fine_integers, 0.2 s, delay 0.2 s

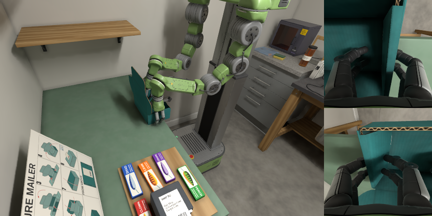R 492 -80 872, 25 -14 -96, -1 99 -15, 26, tips 19 -22 145, 18 20 145, -18 15 144, -18 -23 146. L 492 112 836, 1 -4 -100, 1 100 -4, 45, tips 19 30 147, 18 -30 146, -18 -31 146, -18 30 147. Base. Camera 830 804 1550, -37 -68 -64, -90 44 4
49222,-7957,87175,-442,28830,-2139,2610,1864,-2208,14549,1842,2002,14471,-1842,1486,14389,-1842,-2279,14559,49241,11248,83597,126,31292,-636,4463,1853,3049,14663,1842,-3014,14596,-1842,-3064,14631,-1842,2993,14671,0,0,0

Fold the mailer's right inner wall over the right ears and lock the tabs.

49308,-7877,86623,-503,29098,-1780,709,1864,-1408,14337,1842,1321,14291,-1842,868,14155,-1842,-683,14036,48776,11458,81713,37,31349,-94,5516,1853,2951,14663,1842,-4124,14958,-1842,-2817,14703,-1842,2976,14702,1,9,2
